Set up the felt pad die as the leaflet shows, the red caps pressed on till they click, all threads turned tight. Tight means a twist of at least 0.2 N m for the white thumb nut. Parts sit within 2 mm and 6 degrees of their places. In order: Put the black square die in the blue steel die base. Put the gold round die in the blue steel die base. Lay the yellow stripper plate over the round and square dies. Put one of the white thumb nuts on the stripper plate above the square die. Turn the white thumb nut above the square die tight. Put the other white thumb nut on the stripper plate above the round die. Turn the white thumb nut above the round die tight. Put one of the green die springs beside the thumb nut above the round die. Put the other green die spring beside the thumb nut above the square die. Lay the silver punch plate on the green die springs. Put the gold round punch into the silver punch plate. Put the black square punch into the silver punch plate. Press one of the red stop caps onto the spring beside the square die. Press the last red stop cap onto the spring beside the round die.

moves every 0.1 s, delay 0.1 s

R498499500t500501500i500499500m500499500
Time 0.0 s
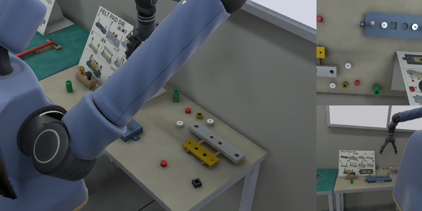C539 R491732597500600501436499577152t500408677i515590678m485590678e538615500

R498499500500493500500t500509500i500491500m500491500
R499499500500481500500t500512500i500488500m500488500
R499499500500473500500t500511499i500489499m500489499
R498499500500471500500t500508499i500490499m500490499e495494498
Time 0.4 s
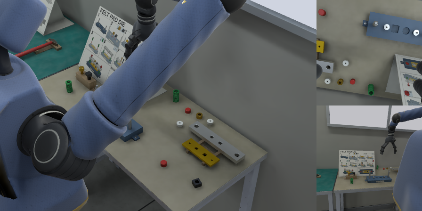C539 R491732597499600501420499560135t500420677i515578678m485578678e537614500

R498499500500471500500t500506500i500489500m500489500
R498499500500471499500t500506500i500488500m500488500
R499499500501471499500t500506500i500488500m500488500
R499499500501472500500t500507500i500488500m500488500e496494497
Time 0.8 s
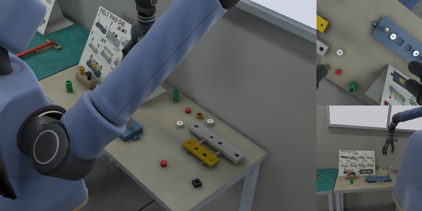C539 R491732597500600501402500521113t500428677i515564678m485564678e535612500

R499498500500479500500t500508500i500488500m500488500
R498498500500490500500t500509500i500488500m500488500
R498499501t500509500i500488500m500488500
Rt500509500i500488500m500488500
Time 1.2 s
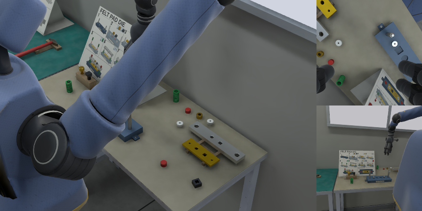C539 R491732597499600501400499502089t500438677i515550678m485550678e533610499

Rt500509500i500488500m500488500
Rt500510500i500488500m500488500
Rt500510500i500488500m500488500
R497498500t500512500i500495500m500495500
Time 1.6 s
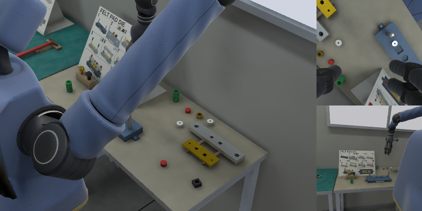C539 R491732597499600501400499502063t500450677i515535678m485535678e534610499

Rt500512500i500495500m500495500
Rt500512500i500497500m500497500
Ri500499500m500499500
Rt500505499i500494499m500494499
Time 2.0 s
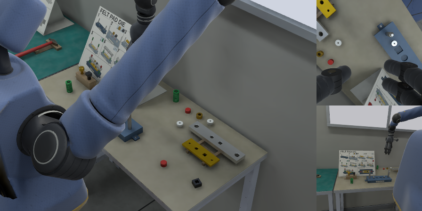C539 R491732597499600501400499502044t500464677i515531678m485531678e533610499

Rt500504500i500499500m500499500
R498498500t500506499i500496499m500496499
R498495500t500503500i500501500m500501500
R498491500t500504499i500497500m500497500e501494500
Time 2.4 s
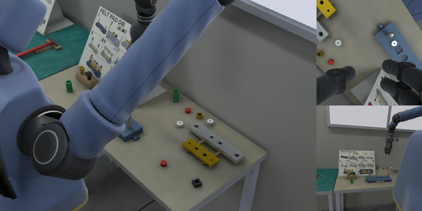C539 R491731597499600501400499502036t500469676i515528677m485528677e533609499

R499486500t500500501i500502501m500502501e501487501
R498481500e502482502
R498477500e501480501
R498472500i500501500m500501500e500478499
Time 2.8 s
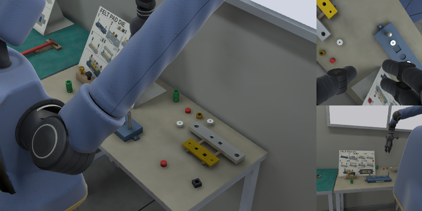C539 R491724597499600501400499502037t500469677i515529678m485529678e533602499

R499473500e500478499
R499474500e501479500
R498476500e502480501
R498477500e501480501
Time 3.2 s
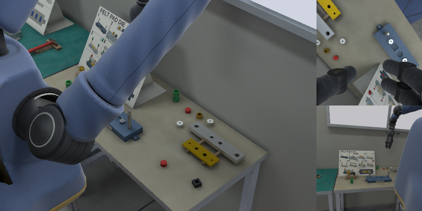C539 R491713597499600501400499502037t500469677i515529678m485529678e533592498

R498478500e501480501
R498477500e501480501
R498478500e502480501
R498477500e501479501
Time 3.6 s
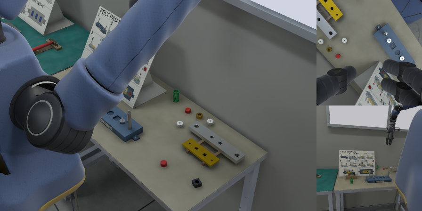C539 R491704597499600501400499502037t500469677i515529678m485529678e533583498

R498477500e501480501
R498477500e501480500
R499479500e502481501
R499478500e502480501
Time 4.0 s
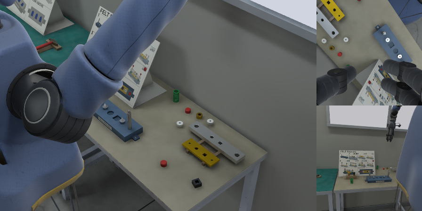C539 R491695596499600501400499502037t500469677i515529678m485529678e533574498

R498476500e501479501
R498476501e501479501
R498477500e501480501
R498478500e502481501
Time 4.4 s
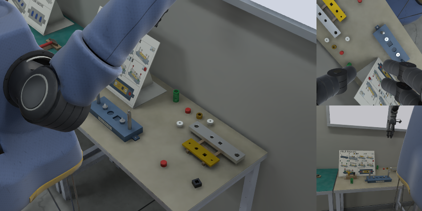C539 R491685597499600501400499502037t500469677i515529678m485529678e533564498

R498479500e502481501
R498481500e502481502
R498485500e503484503
R498490500e502491502
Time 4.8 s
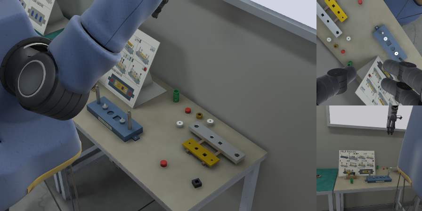C539 R491678596499600501400499502037t500469677i515529678m485529678e533556499

hold
hold
hold
hold
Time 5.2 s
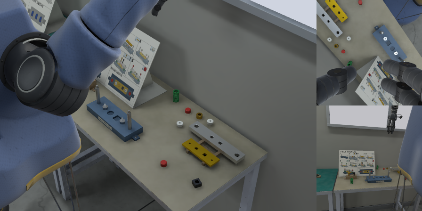C539 R491677596499600501400499502037t500469677i515529678m485529678e533555499

hold
B499501501
B494503505
B485508512
R496498500 B475513520
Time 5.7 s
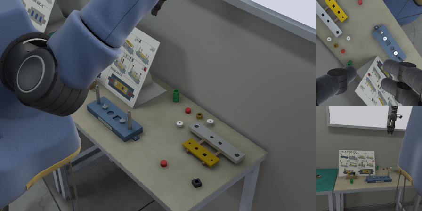C539 R489677597499600501400499501037t500469677i515529678m485529678e530555501

B465517527
B457521533
B449524539
B444527544
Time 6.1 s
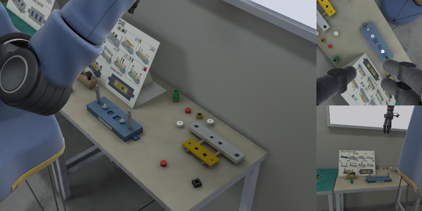C539 R462677601499600501400499493037t500469677i515529678m485529678e509555509

B440528547
B438530549
B437530550
B438529548
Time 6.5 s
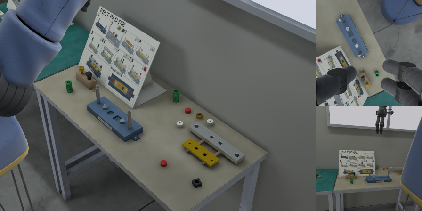C539 R420677602499600501402499479037t500469677i515529678m485529678e479555518

B441528545
B447526542
B453523537
B460520531
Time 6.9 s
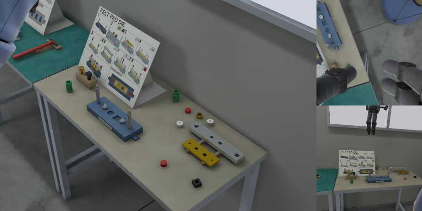C539 R379677598499600501406500467037t500469677i515529678m485529678e451555522

B469516524
B478511517
B488505509
hold
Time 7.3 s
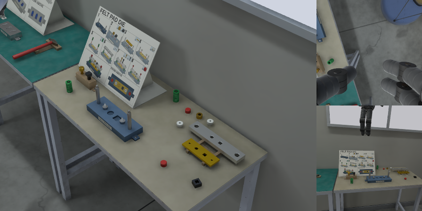C539 R360677594499600501408500461037t500469677i515529678m485529678e439555522

hold
hold
hold
hold
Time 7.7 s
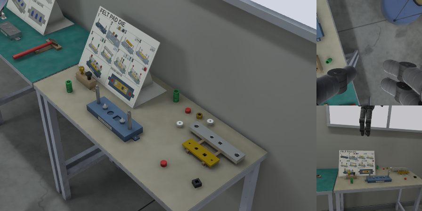C539 R361677594499600501408499461037t500469677i515529678m485529678e439555522

hold
hold
hold
hold
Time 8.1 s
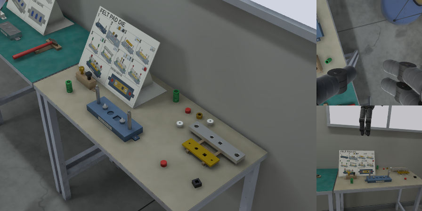C539 R360677593499600501408499461037t500469677i515529678m485529678e439555522

hold
R510499494
R524500488
R536509484e530508480
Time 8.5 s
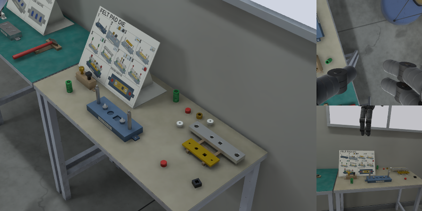C539 R363677592499600501408500461037t500469677i515529678m485529678e443556519

R542519481e533512480
R544526481e534516482
R543528482e534518483
R541529482e533520483
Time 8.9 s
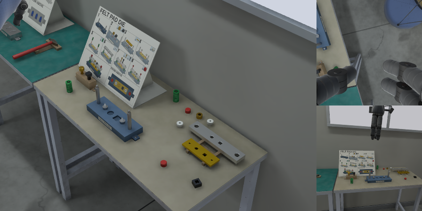C539 R382686585498600501408499461037t500469677i515529678m485529678e457562510

R541529482e532521482
R541530481e531522481
R541530481e530522480
R542530481
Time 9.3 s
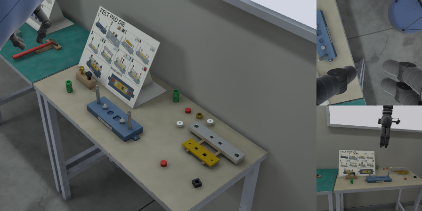C539 R400699578499600501408499461037t500469677i515529678m485529678e471570502

R542529482500499499500e536534479
R541529481e539542478
R542529481
R542529481e534541472
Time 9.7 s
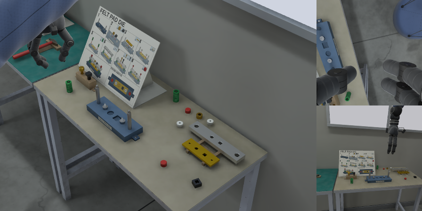C539 R418712570498600501408499460037t500469677i515529678m485529678e486585492

R541528481e533544471
R542528480
R542527480
R542527480
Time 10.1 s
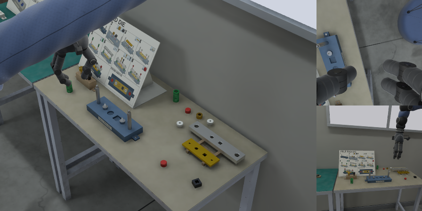C539 R437725562499600501408499460037t500469677i515529678m485529678e498601478

R542527480e516525466
R542527480e517532464
R543526480500500499500e518541462
R543526479e514537464
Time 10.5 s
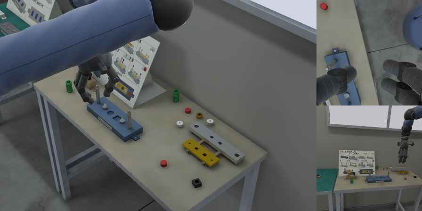C539 R455736554499600501408499460037t500469677i515529678m485529678e505614463

R544526479
R543525479
R542525479e507530466
R543525479e506533466
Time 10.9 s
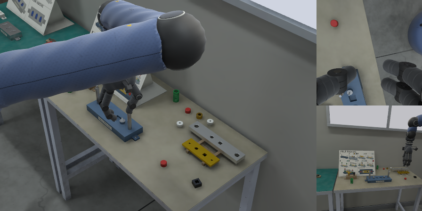C539 R474748545499600501408499460037t500469677i515529678m485529678e509626448

R544525479
R544525479
R543525479
R543525479e500516478
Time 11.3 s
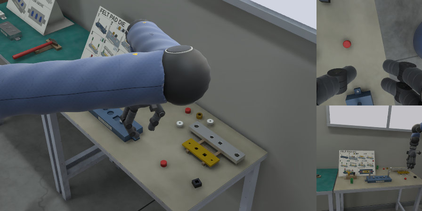C539 R493759536499600501408499460037t500469677i515529678m485529678e510636435

R543525479500499498500e500512482
R543526480e500512485
R542527479500500499500e499513487
R541528480e499511491
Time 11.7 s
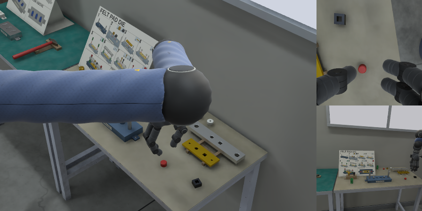C539 R512771527499600500409499459037t500469677i515529678m485529678e510641428

R540528480
R536526483
R530527484
R520524490
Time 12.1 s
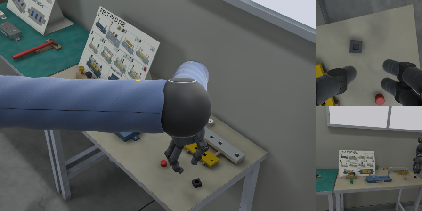C539 R529784520499600500409499460037t500469677i515529678m485529678e510645427

R510519494e502513504
R503510498e501510501
Re500508502
hold
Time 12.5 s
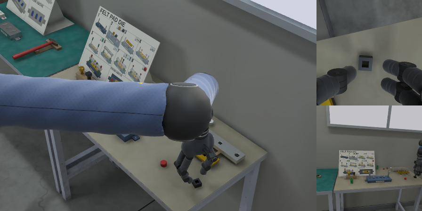C539 R533791517500600500408500460037t500469677i515529678m485529678e510648427

hold
R502507501500501499500t500502500i500499500m500499500e502506506
R505516502t500505498i500497499m500497499e502513511
R504519501500501500500t500501500i500498500m500498500
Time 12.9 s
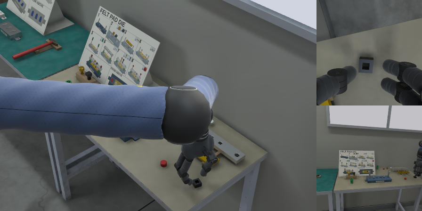C539 R534793518501600500408501460036t500470677i515529678m485529678e510650429

R501515500
R500507499
R498501499
hold
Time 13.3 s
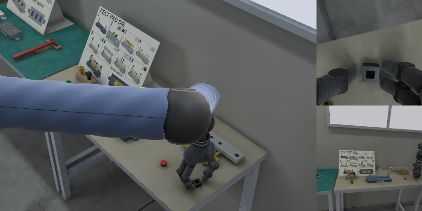C539 R536799518500600500408500461034t500471677i515528678m485528678e510652430

hold
hold
hold
Rt500506500i500495500m500495500
hold
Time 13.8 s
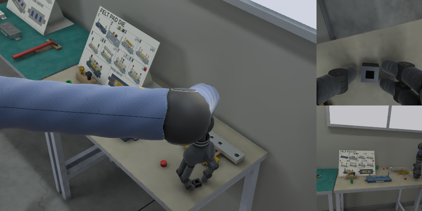C539 R535799518500600500408500461034t500471677i515527678m485527678e510652430

Rt500506500i500495500m500495500
Rt500506500i500495500m500495500
R499499499t500503500i500498500m500495500
Rt500503498i500498499m500498499
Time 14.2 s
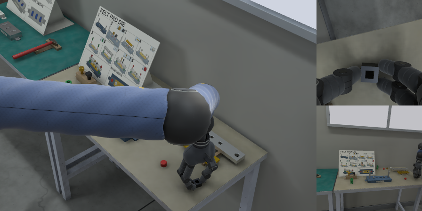C539 R535799518500600500408500461022t500477678i515523679m485522679e510652430

Rt500506497i500495498m500496498
Rt500510496i500493497m500494497
hold
Rm500494498
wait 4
R499497500
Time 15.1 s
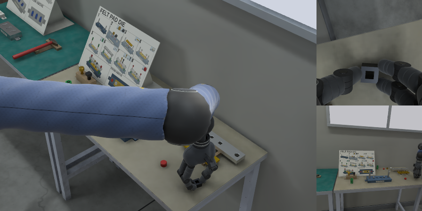C539 R535799518500600500408500461021t500478676i515522678m485522678e510652430

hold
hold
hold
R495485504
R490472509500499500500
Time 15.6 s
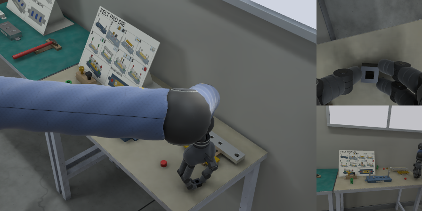C539 R535799518500600500408500461021t500478676i515522678m485522678e510652430

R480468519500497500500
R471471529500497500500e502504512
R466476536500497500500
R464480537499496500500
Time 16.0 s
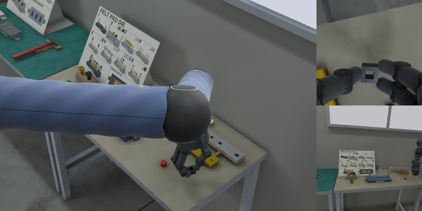C539 R527787527501600501409501458021t500478676i515522678m485522678e510652432

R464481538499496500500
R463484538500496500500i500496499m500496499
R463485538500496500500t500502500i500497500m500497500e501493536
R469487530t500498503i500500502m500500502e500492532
